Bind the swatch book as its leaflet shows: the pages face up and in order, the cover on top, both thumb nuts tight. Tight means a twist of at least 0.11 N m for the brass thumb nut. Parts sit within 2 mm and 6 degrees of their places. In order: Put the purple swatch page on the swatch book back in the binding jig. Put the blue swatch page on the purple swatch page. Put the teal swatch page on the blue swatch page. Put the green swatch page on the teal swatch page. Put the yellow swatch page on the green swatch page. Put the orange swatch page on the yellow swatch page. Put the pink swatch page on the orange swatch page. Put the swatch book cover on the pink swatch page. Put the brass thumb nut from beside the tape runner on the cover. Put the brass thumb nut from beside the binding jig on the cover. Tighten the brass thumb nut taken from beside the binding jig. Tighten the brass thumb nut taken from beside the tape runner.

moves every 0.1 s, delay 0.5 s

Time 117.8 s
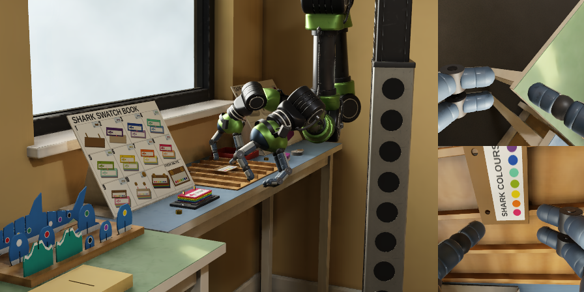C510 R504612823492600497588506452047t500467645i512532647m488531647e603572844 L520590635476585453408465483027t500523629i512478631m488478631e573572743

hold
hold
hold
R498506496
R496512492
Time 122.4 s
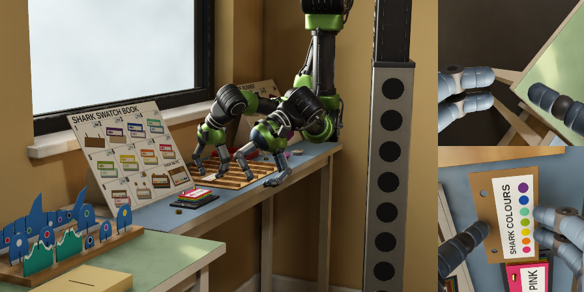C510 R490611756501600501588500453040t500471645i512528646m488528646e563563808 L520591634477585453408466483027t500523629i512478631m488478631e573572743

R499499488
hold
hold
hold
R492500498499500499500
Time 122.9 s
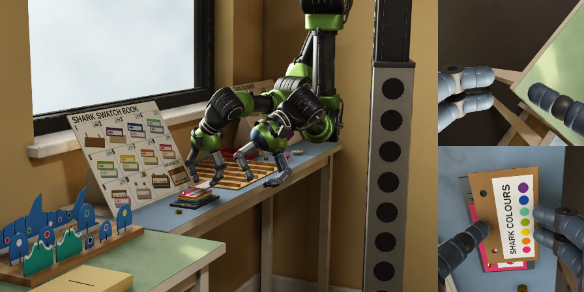C510 R487612735500600501589500454040t500471645i512528646m488528646e556552794 L520591634477585453408466483027t500523629i512478631m488478631e573572743

R484501497
R482503497
R488507498
R495509499500499500500
R499509500
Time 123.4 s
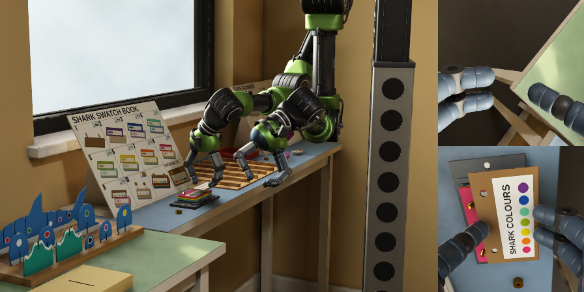C510 R486612732500600500589500454040t500471645i512528646m488528646e554551792 L520590635476585453408465483027t500523629i512478631m488478631e573572743

R501508501
hold
hold
hold
hold
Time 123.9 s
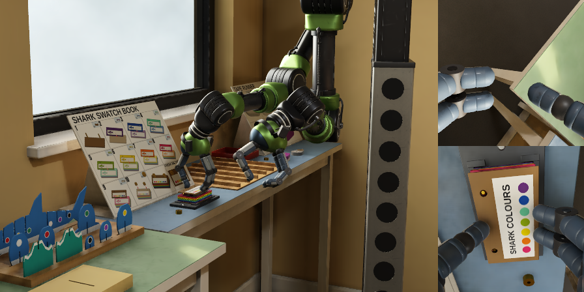C510 R480615731501600500589499454040t500471645i512528646m488528646e550546789 L520590635477585453408466483027t500523629i512478631m488478631e573572743

Rt500509498i500493499m500493499
R501499501t500504499i500497499m500497499
Rt500498500i500502500m500502500
Rt500496500i500504500m500504500
Rt500495500
Rt500495501
Ri500501500
Rt500500501
R501493501t500501500
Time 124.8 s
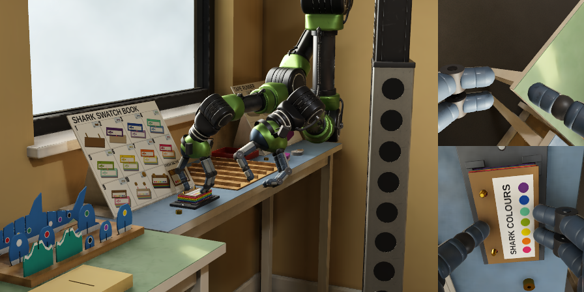C510 R480616731501600500589499455040t500471645i512528646m488528646e550546789 L520591635477585453408466483027t500523629i512478631m488478631e573572743

R501484501
R501477501
R501474500500500501500
R501478500
R501486500
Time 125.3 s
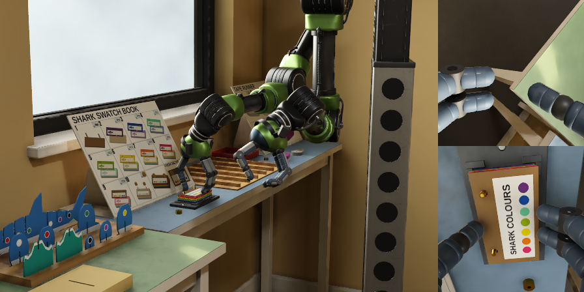C510 R480615731501600500589499455048t500467646i512531647m488532646e550547790 L520590635477585453408466483027t500523629i512478631m488478631e573572743

hold
hold
hold
hold
Rt500498501i500502501m500502501
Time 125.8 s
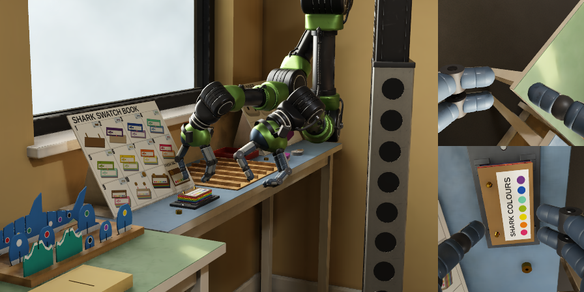C510 R480606731500600500589500455047t500467646i512531647m488532646e551548790 L520590635477585453408465483027t500523629i512478631m488478631e573572743

Rt500488503i500512503m500512503
R501499501t500473503i500525503m500525503
Rt500464500i500536500m500536500
Ri500528498
Rt500482496i500520496m500519496
hold
Rm500505499
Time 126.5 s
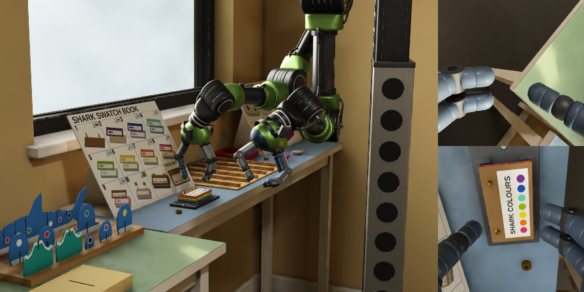C510 R480606731500600500589500455070t500456649i512542650m488543649e551547790 L520590635477585453408466483027t500523629i512478631m488478631e573572743

hold
R502493502499501501500t500508500i500491500m500491500
R503483505498502503500t500512500i500488500m500488500
R507479518495503506500t500512500i500488500m500489500
R513484538492505508500t500511500i500489500m500490500
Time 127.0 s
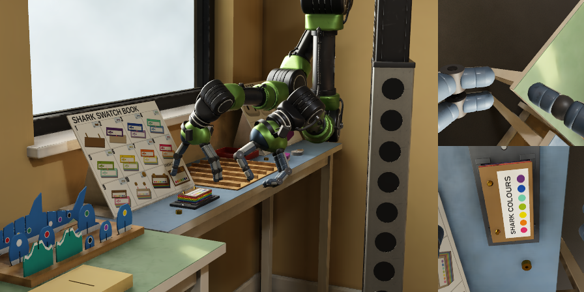C510 R480606731500600500589500455126t500426645i512573647m488573647e551547790 L520590635477585453408466483027t500523629i512478631m488478631e573572743

R519492556490507510500t500511500i500489500m500489500
R522497565488509513500t500511500i500488500m500489500
R523499566487510514500t500511500i500489500m500490500
R522500566487511515500t500511497i500488496m500489498
R522500565488512515500t500511492i500488491m500489494
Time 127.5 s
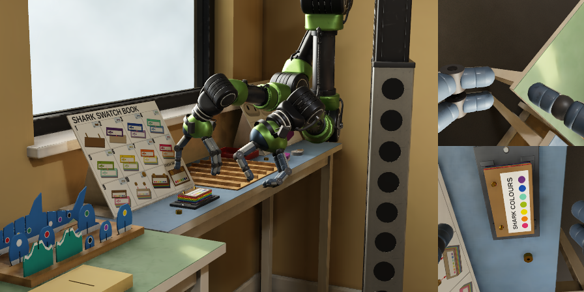C510 R482600736494600494587502451104t500439646i512560647m488561647e556555797 L520591634477585453408466483027t500523629i512478631m488478631e573572743

R521501564488512515500t500512487i500487485m500488489
R521501563489513515500t500512487i500489488m500488486
R520500562490513514500t500512491i500490492m500489489
R520500563492514511500t500511495i500490497m500490494
R519500563495515506500t500506498i500495499m500494498
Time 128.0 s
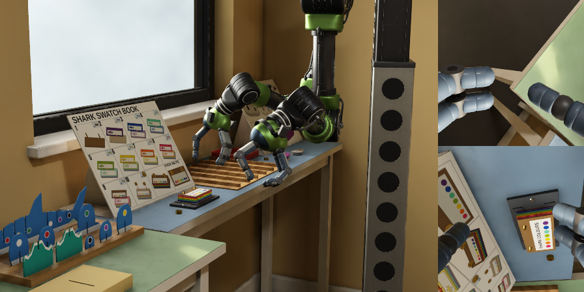C510 R491600765471593478577509437068t500457643i512540643m488543645e578571826 L520590635476585453408465483027t500523629i512478631m488478631e573572743

R519500564497517503500t500505498i500496499m500496499
R518500563498518501500t500503500i500497500m500497500
R518500563499519500500t500504499i500497499m500497499
R517500563499520499500t500508497i500494498m500493498
R517500563499521499500t500501500i500499500m500499500
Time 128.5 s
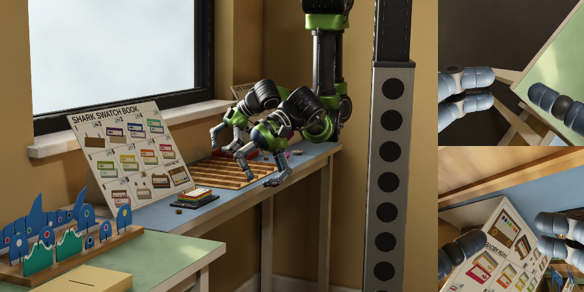C510 R499600792450583474561512422035t500473630i512525631m488527631e602572849 L520590635476585453408465483027t500523629i512478631m488478631e573572743

R516500561499522498500m500499501
R514500557500521495500m500501501
R512499552500520491500t500498501
R511499548500520488500
R510499545499519487500
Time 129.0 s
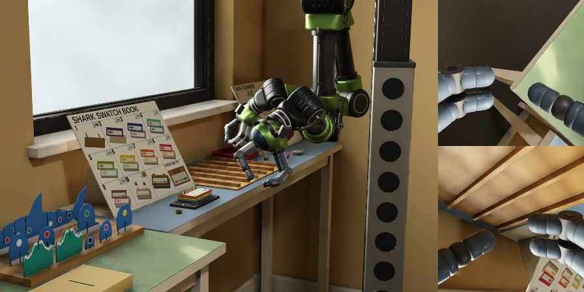C510 R507600821444582487535509407023t500480627i512520629m488521630e618568855 L520590635476585453408465483027t500523629i512478631m488478631e573572743

R509499544499519486500
R509499544498518486500
R509499543497518486500
R510499543497518486500
R512500542496519486500
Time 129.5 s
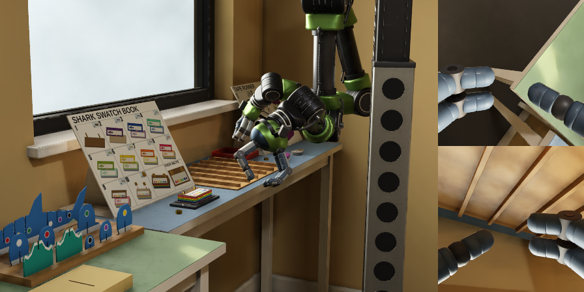C510 R512599845454589502506505400028t500477629i512521630m488522631e621567848 L520590635476585453408465483027t500523629i512478631m488478631e573572743

R514500542496519487500
R516500541495519487500
R519500540495518487500
R522502537494518487500
R526505533494518488500
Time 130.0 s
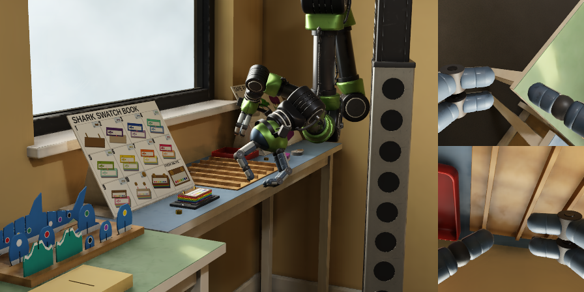C510 R518599864474596507479502402028t500477629i512521630m488522631e611571839 L520590635476585453408465483027t500523629i512478631m488478631e573572743

R531515528495518490500
R536529521497517494500
R536537515499515497500
R531536510500512499500
R523527506501508500500
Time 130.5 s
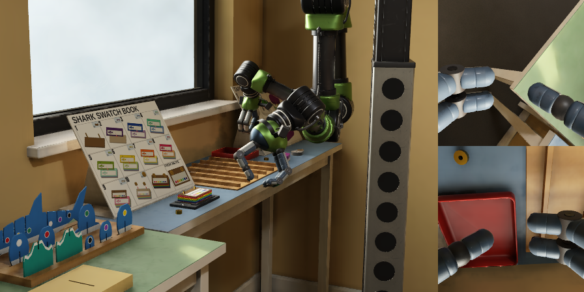C510 R527600881495600502452500412028t500477629i512521630m488522631e599572837 L520590635476585453408465483027t500523629i512478631m488478631e573572743

R514518504501505500500
R508510502500503500500
hold
hold
hold
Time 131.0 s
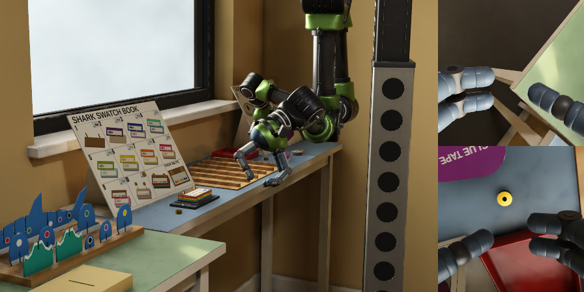C510 R541614888500600500435500424028t500477629i512521630m488522631e603572833 L520590635476585453408465483027t500523629i512478631m488478631e573572743

R500508498
R500516496
R500522495
R500522496
R500520498
R500516499
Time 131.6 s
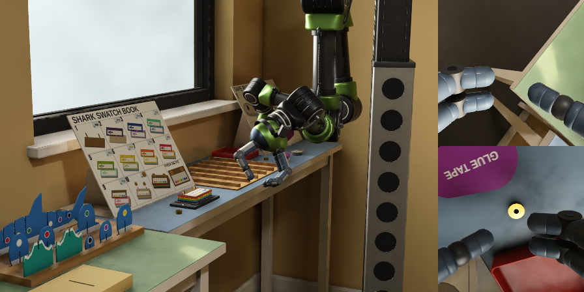C510 R543617889500600500432500426028t500477629i512521630m488522631e604571832 L520590635476585453408465483027t500523629i512478631m488478631e573572743

R500509500
hold
hold
Rt500503500i500496500m500496500
Rt500504500m500495500
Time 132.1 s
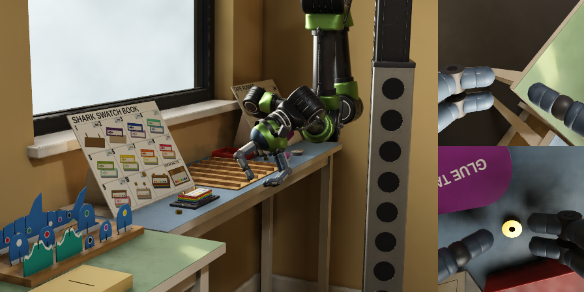C510 R542626887500600500433500426028t500477629i512521630m488522631e605571832 L520590635476585453408465483027t500523629i512478631m488478631e573572743

Ri500495500m500495500
Rt500504501i500495500m500495500
Rt500504501i500495500m500495500
Rt500504501i500495500m500495500
Rt500504500i500495500m500495500
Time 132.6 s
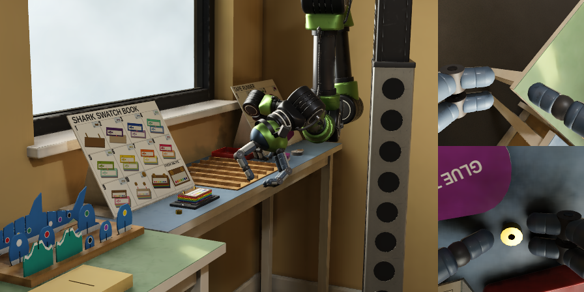C510 R542627887500600500432500426023t500479629i512519630m488519631e606571832 L520590635476585453408465483027t500523629i512478631m488478631e573572743

Rt500505500i500495500m500495500
Rt500499500i500501500m500498500
Rt500501499i500499499m500499499
Rt500503498i500498498m500498498
R501501500
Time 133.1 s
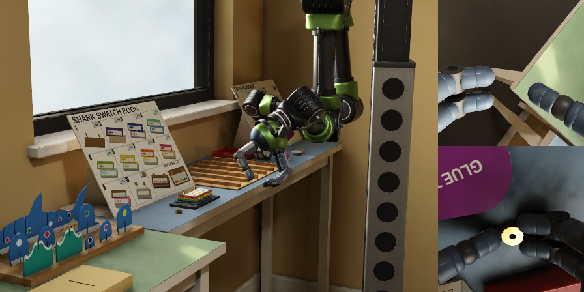C510 R542627887500600500433500426011t500484629i512513631m488513631e606571832 L520590635476585453408465483027t500523629i512478631m488478631e573572743

hold
hold
R501488500502498502500
R498475499503496503500
R487462496504493505500
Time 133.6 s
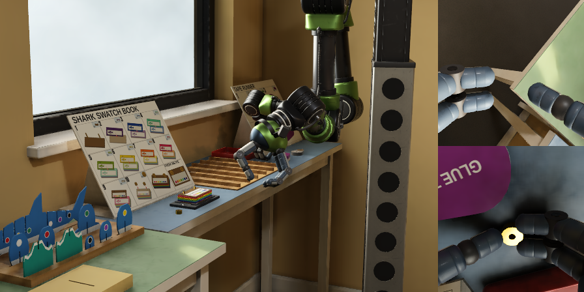C510 R542627887500600500433500426010t500485629i512512630m488512630e606571832 L520590635476585453408465483027t500523629i512478631m488478631e573572743

R475456492505490507500
R466455486506488508500
R462459481506486509500
R465467474506485510500
R469475468506483512500
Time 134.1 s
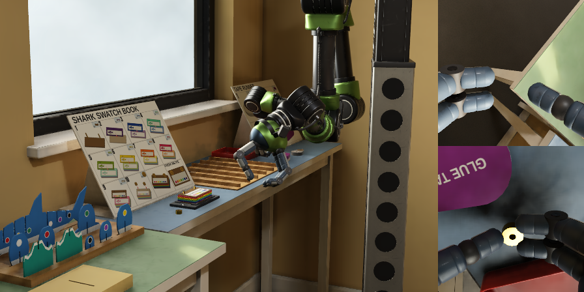C510 R541620887497600503436500423010t500485629i512512630m488512630e607571831 L520590635476585453408465483027t500523629i512478631m488478631e573572743

R476484463506482513500
R481492460506482513500
R484498458505482514500
R486500457504482514500
R488501456503482514500
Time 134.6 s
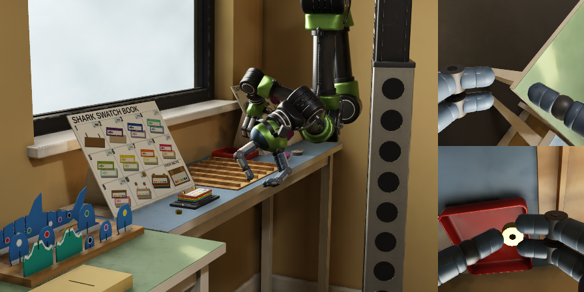C510 R525603878481598510454501411010t500485629i512512630m488512630e608571836 L520590635477585453408466483027t500523629i512478631m488478631e573572743

R489501455502482513500
R488501451501480510500
R486501447500478506500
R484501443500477502500
R483501440500477501500
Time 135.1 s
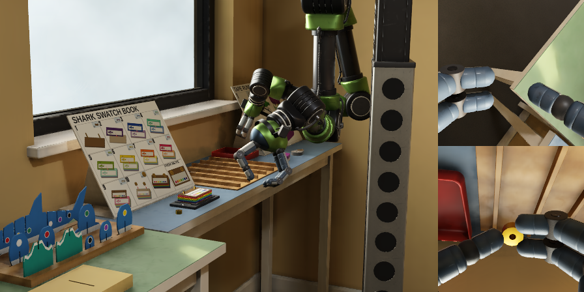C510 R517601859459591511480502402010t500485629i512512630m488512630e620568842 L520590635476585453408465483027t500523629i512478631m488478631e573572743

R482501438500478500500
R482500437500479500500
R482500437500480500500
R481500437500481500500
R481500437500482500500
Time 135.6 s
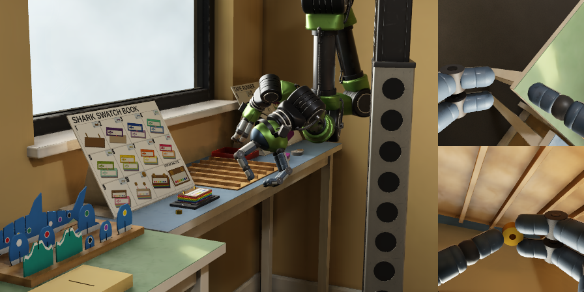C510 R510601835450587497512504401010t500485629i512512630m488512630e618568851 L520590635476585453408465483027t500523629i512478631m488478631e573572743

R481500437500483500500
R480500438500484499500
R480500438501486497500
R479499438504487493500
R479498437506488489500
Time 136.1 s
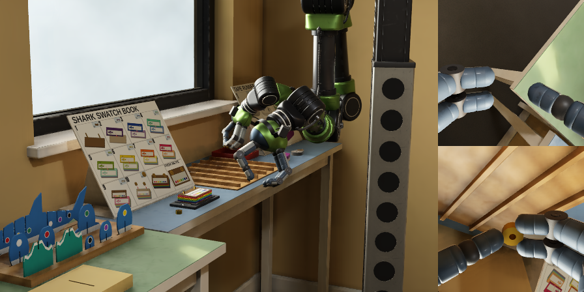C510 R501601806453587484541505409010t500485629i512512630m488512630e603571848 L520590635477585453408465483027t500523629i512478631m488478631e573572743

R478498437509489486500
R477499437510489484500
R477499437511490484500
R478501438512491485500
R480512443511492486500
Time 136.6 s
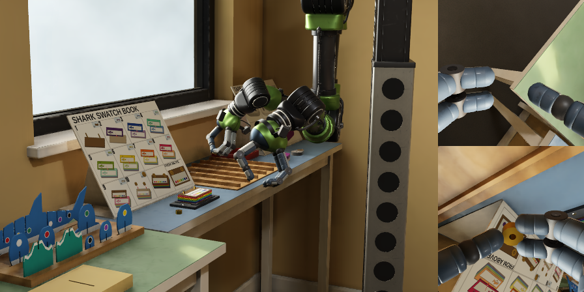C510 R492602778464591478560505420010t500485629i512512630m488512630e584572833 L520590635477585453408465483027t500523629i512478631m488478631e573572743

R483524451510494488500
R487530464507495491500
R492529475505497494500
R496522485503498497500
R498514492501499498500
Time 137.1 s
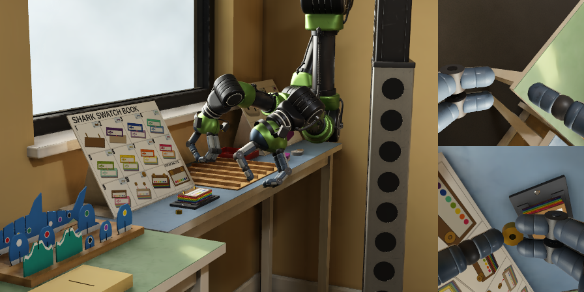C510 R482604750489599492572502430010t500485629i512512630m488512630e559560805 L519591634477585453408466483027t500523629i512478631m488478631e573572743

hold
R500502500
hold
hold
hold
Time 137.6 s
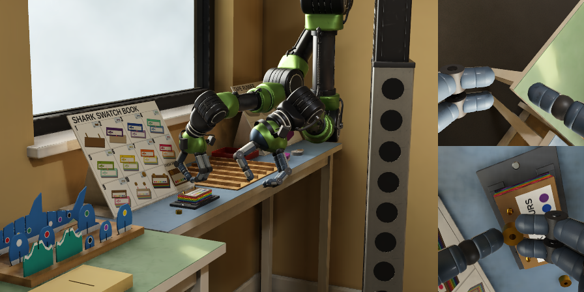C510 R478615738500600500575500434010t500485629i512512630m488512630e548546790 L520590635477585453408466483027t500523629i512478631m488478631e573572744

hold
R504501505499500499500
R506503510
R506505510499500499500
R505505507499500499500
R503504503
R502504502
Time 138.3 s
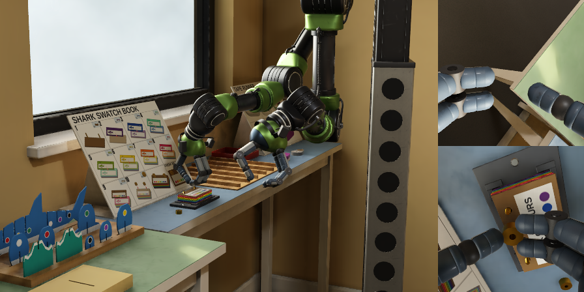C510 R478616738501600500575499434010t500485629i512512630m488512630e548546791 L520591635477585453408466483027t500523629i512478631m488478631e573572743

R501504501
R501504501
hold
hold
hold
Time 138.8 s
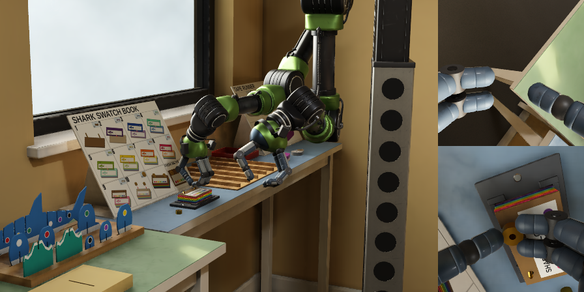C510 R479618741502600498575497434010t500485629i512512630m488512630e549549793 L520590635477585453408466483027t500523629i512478631m488478631e573572743

Rt500501500i500499500m500499500
Rt500501500i500500501m500499500
Rt500498500i500502500m500502500
Rt500497500i500503500m500503500
Rt500496500i500504500m500504500
Rt500493500i500508500m500509500
Rt500495500
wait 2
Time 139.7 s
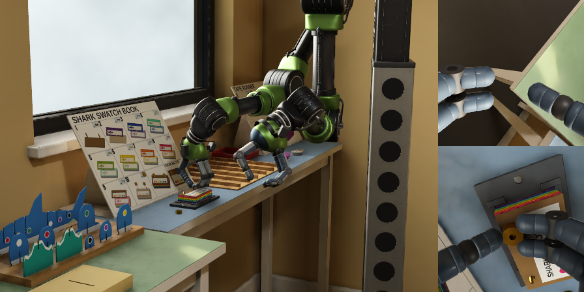C510 R479619741502600498575497434013t500484629i512514630m488513630e549548793 L520591635477585453408466483027t500523629i512478631m488478631e573572743

hold
hold
hold
hold
R501499500501500502500
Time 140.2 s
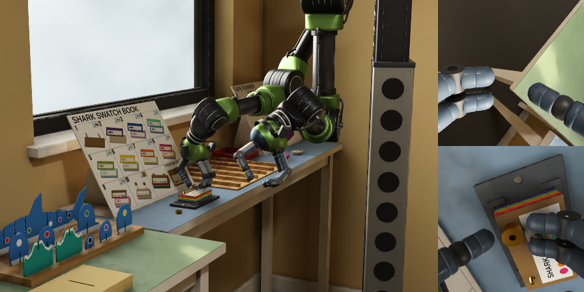C510 R479619741502600498575497434027t500478629i512521630m488522631e549548793 L520590635477585453408466483027t500523629i512478631m488478631e573572743

R501499500502500502500
R501500500
R501501501
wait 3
R500500502
hold
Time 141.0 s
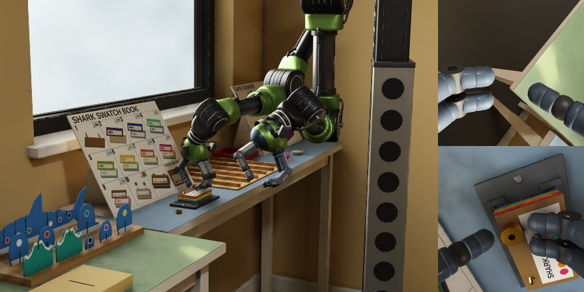C510 R479620741500600500575500434027t500478629i512521630m488522631e549548792 L520590635477585453408466483027t500523629i512478631m488478631e573572743

R500499502
hold
hold
hold
R501498501 L501498501
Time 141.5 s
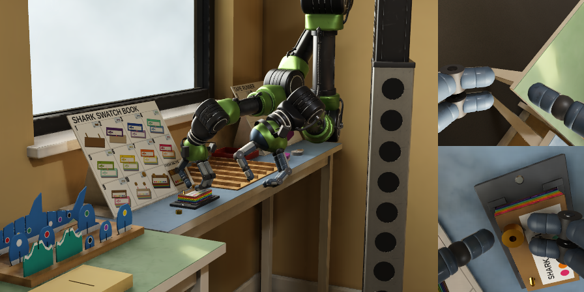C510 R479620741500600500575500434027t500478629i512521630m488522630e549548793 L520590635477585453408466483027t500523629i512478631m488478631e573572743

R501494501e500495500 L501494501e500495499
R501489501e500488500 L501488501e500489499
R501482501e500481499 L501481500e500481499
R501476501e500477500 L501475501e500477499
R501470500e501476500 L501470501e499476498
R501470500e501476500 L501470501e499476498
R501472501e500476500 L501472500e499476498
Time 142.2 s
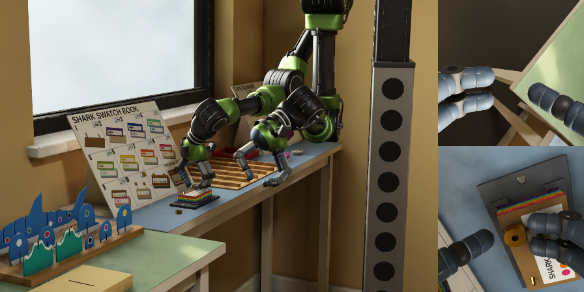C510 R479619741500600500575500434027t500478629i512521630m488522630e549547793 L520589635477585453408466483027t500523629i512478631m488478631e573570743

R501474501e500475500 L501474500e500476499
R501474501e500475500 L502474501e500475499
R501475501e500475499 L502475501e500475500
R501475501e500475500 L501475501e500475500
R502476501e500475499 L501476501e500475500
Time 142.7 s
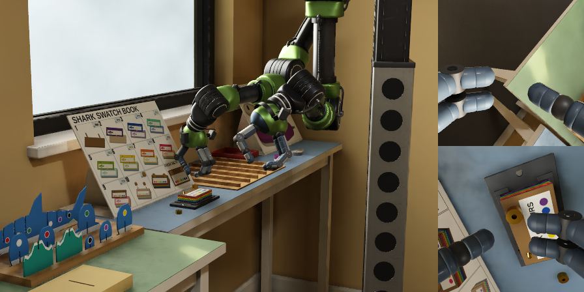C510 R479607741500600500575500434027t500478629i512521630m488522630e549537793 L519578635476585453408465483027t500523629i512478631m488478631e573560743

R501475501e500475499 L501475501e500475499
R501476500e500475499 L501476501e500475500
R501475500e500475499 L501475501e500476499
R501475501e500476500 L501475501e500476499
R501475501e500476500 L501475501e500476499
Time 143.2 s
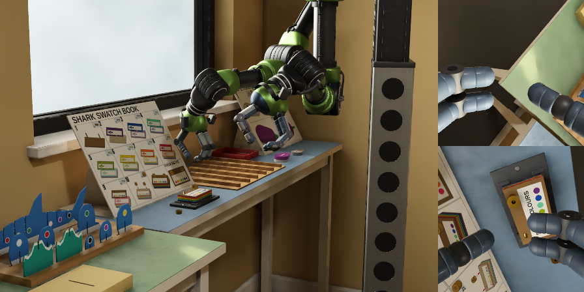C510 R479596741500600500575500434027t500478629i512521630m488522630e549526793 L520567634477585453408465483027t500523629i512478631m488478631e573549743

R501476501e500476500 L502475501e500476499
R501476501e500476499 L502475501e500476499
R501476501e500475499 L502476501e500476499
R502476501e500475499 L501476501e500476499
R502477501e500475499 L501478501e500475500
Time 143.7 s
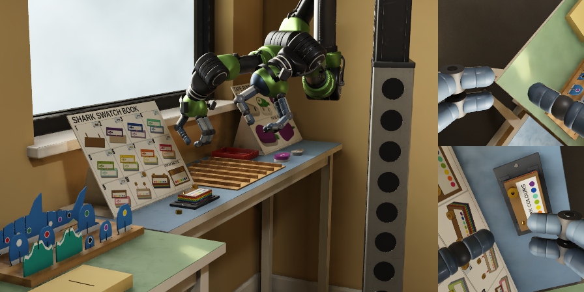C510 R479585741500600500575500434027t500478629i512521630m488522630e549515793 L519556635477585453408466483027t500523629i512478631m488478631e573538743

R502480500e499474499 L501481501e500475501
R501486501e499478498 L501486501e500480501
hold
R501497501
L501498500
